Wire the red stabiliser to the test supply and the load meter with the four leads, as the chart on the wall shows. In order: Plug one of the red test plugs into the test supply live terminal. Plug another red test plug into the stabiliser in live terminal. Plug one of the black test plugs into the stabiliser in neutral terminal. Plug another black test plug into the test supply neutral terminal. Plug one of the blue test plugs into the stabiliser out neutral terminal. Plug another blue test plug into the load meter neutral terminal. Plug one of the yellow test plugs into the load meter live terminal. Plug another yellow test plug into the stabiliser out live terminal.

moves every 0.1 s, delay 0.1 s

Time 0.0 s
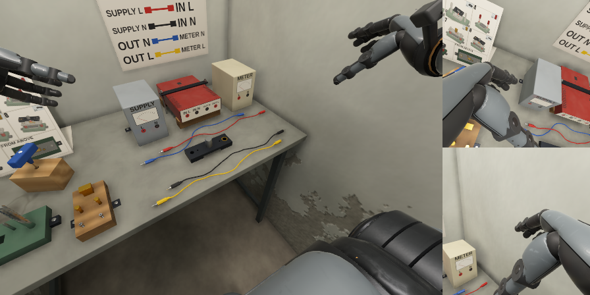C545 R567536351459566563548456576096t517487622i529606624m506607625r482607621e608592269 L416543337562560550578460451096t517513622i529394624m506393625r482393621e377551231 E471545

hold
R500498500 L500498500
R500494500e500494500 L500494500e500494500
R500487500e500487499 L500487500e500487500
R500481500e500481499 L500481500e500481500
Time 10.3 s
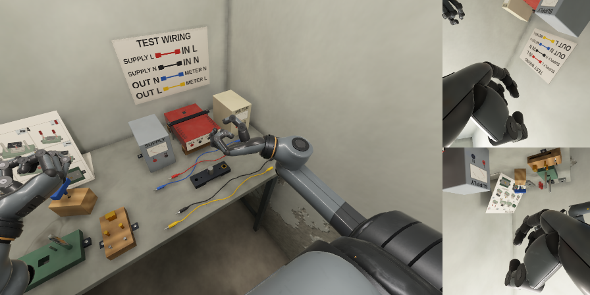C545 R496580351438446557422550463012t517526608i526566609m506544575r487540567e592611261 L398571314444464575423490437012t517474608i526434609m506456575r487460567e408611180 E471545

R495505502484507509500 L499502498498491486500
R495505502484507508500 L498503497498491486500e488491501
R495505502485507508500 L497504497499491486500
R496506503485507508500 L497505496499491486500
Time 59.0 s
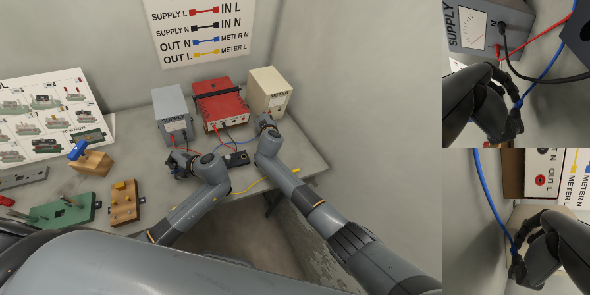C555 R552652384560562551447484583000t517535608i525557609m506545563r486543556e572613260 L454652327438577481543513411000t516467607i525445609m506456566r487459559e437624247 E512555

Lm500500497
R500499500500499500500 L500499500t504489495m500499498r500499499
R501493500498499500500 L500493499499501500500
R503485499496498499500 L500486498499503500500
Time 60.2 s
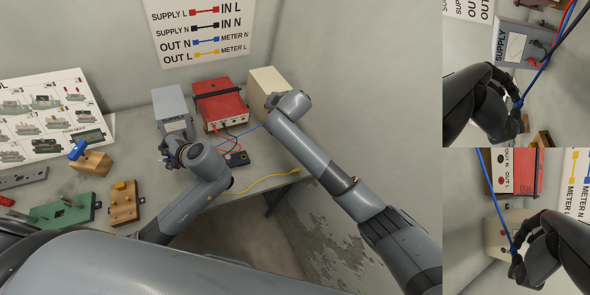C555 R557625378558572539433514573000t517536608i525557609m506545563r486543556e586603266 L455624324435576494521510403000t516467608i525445609m506455564r486457557e434623245 E512555

R520493461485494497500 L513494472499507501500e502499476
R522497457485494497500 L515498469499507501500e504498470
R522499455484494497500 L515500469499507500500t504487493i499512492
R522499456484494497500 L515500469499506500500t503489495i499510494
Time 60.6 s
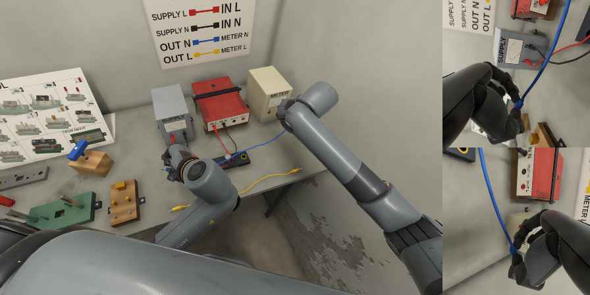C555 R566622358558577528427534559000t517536608i525557609m506545563r486543556e598599259 L462622311434575501509509401000t516467608i525445609m506455564r486458557e433622234 E512555

R520500459485494497500 L513501471499506500500t503488494i499511493e500494473
R519500462486495497500 L512501473499505500500t504485493i499513492e503494471
R515500471490497498500e514492487 L510500480499504500500t504486493i499512492e501495482
R511500481493498498500 L506500488t503489495i499510494m500500499
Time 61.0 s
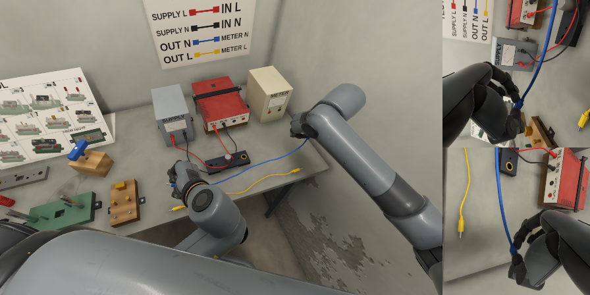C555 R573622342559579519424546545000t517536608i525557609m506545563r486543556e606596251 L467622300434575506501508400000t516466608i525445609m506455564r486458557e433620225 E512555

R506501491 L503501495499501500500
Rt505519488i499484489
Rt504514492i499487493m500500499r500500499
Rt503511494i499491495 Lm500500501
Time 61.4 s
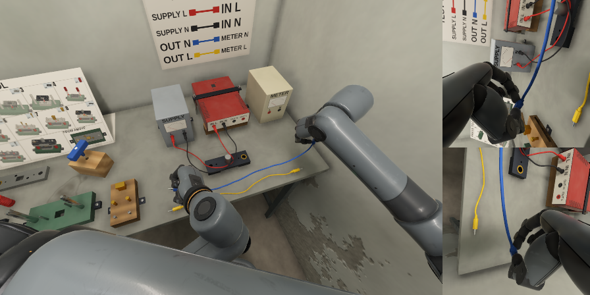C555 R575622339560579517424549543000t517536608i525557609m506545563r486543556e607595250 L468622298434575506500507400000t516466608i525445609m506455563r486458557e433620223 E512555

hold
Rr500500501
hold
R499500501 L499500500
hold
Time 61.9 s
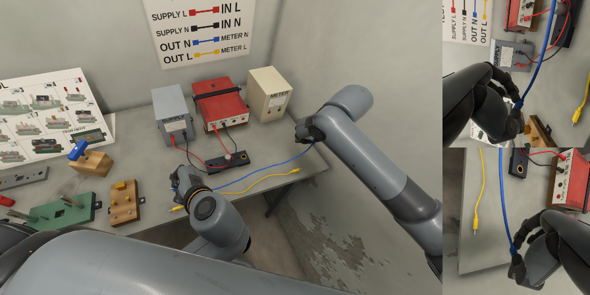C555 R575622340560579517424549543000t517536608i525557609m506545562r486543556e607595250 L468622298434575505500507400000t516466608i525445609m506455564r486458557e433620224 E512555

hold
hold
hold
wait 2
R500501503501499500500 L504500505500502500500
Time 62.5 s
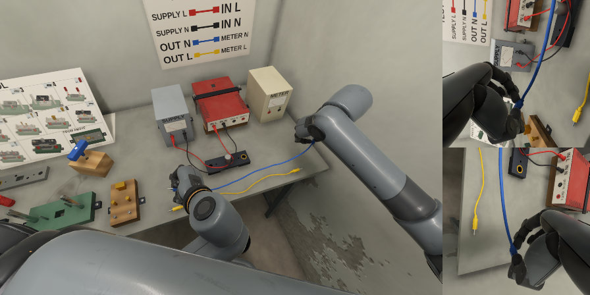C555 R575622340560579517424548543000t517536608i525557609m506545562r486543556e607595250 L468622298434575505500507400000t516466608i525445609m506455564r486458557e433620224 E512555

R499502507501497500500 L508501510500505500500
R498504514503495501500 L515502518499508501500
R498505519504493501500 L521503526499511501500
R499506524505491500500 L527503534499514500500t504488494i499511493
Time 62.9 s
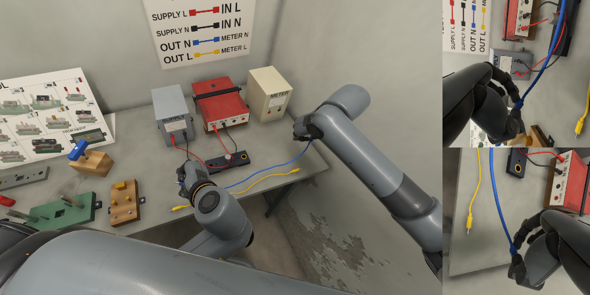C555 R574623344558578522421547541000t517536608i525557609m506545562r486543556e607595251 L473623304434575510491506401000t516466608i525445609m506455564r486458557e435621227 E512555

R498507527506489500500m500500501 L531504538498516500500t505485492i499513491
R497508528507489501500t502512493i499490494 L532504540498517500500t505483491i499515490
R497508528507488501500t503514492i499488493 L532504540498518500500t505481489i499517488
R496507527507487501500t504516490i499486491 L531505540498518500500t505479488i498518487e503502540
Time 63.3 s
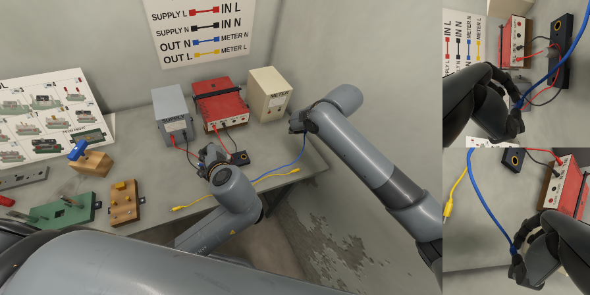C555 R573627358552576539415543530000t517536608i525557609m506545563r486543556e605595256 L487625323438575524466502406000t517466608i525445609m506455564r486457557e443624242 E512555

R494508526508487501500t504518489i499484490 L530506541499518499500t506477486i499520485e491498554
R492509524509486501500t505520488i499482488 L528506542498518499500e485493559
R491509523510484500500t505522486i498480486 L525506543498518500500e491491548
R491509521510483501500 L525506544498519500500e498491536
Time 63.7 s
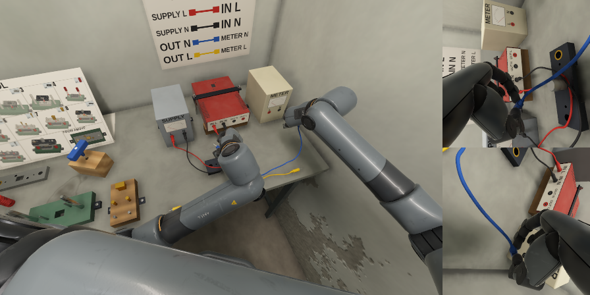C555 R569630369541570558409539516000t517536608i525557609m506545563r486543556e603595258 L500628341445575537443499418000t516466608i525445609m506455564r486458557e440622264 E512555

R491509520510483501500 L525506543498519500500e502492530
R491509520510483501500 L525506544498519500500e503490530
R491509521509483501500 L524507544498518499500e503489530
R492508520509485501500 L522506540498517499500
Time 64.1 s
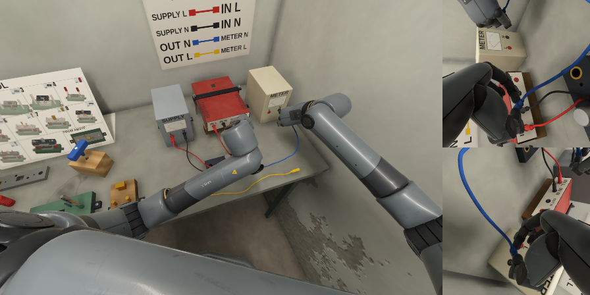C555 R564634379522561576407536498000t516536608i525557609m506545563r486543556e601594261 L511630361456576547423496436000t516466608i525445609m506455564r486458557e442618278 E512555

R494507516508488501500 L518505533499515499500
R495504511505491500500 L513503524499511499500
R497502506503494500500t506520487i499482487 L508502515500507499500
R498501503502497500500t505516490i499485490m500500499r500500499 L504501507
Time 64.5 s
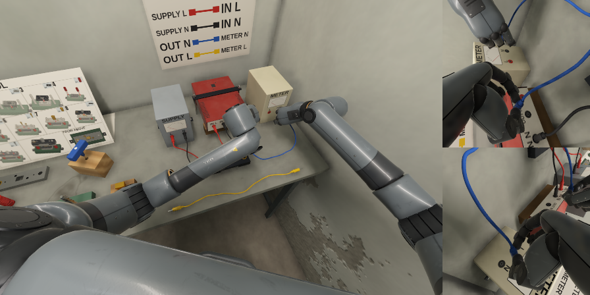C555 R562636384511555583407536488000t516536608i525557609m506545563r486543556e600593264 L517632372464577552414495449000t516466608i525445609m506455564r486458557e444614285 E512555

Rt504512493i499489493 L501500502500501500500t506481489i499517488m500500499r500499499
Rt503511494i499491494 Lt505485492i499513491m500500498r500499498
Rt503511494 Lt504489494i499510494r500499499
Rm500500501r500500501
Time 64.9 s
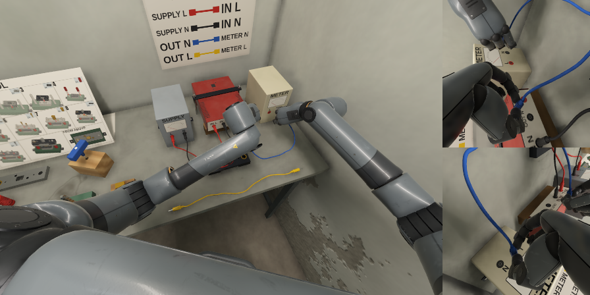C555 R562636385510554583408536488000t517536608i525557609m506545562r486543555e600593264 L517632372465577553414495450000t517467608i525445609m506455562r486456555e444613286 E512555

Lm500500501r500500501
R500500499
R501500499
hold
hold
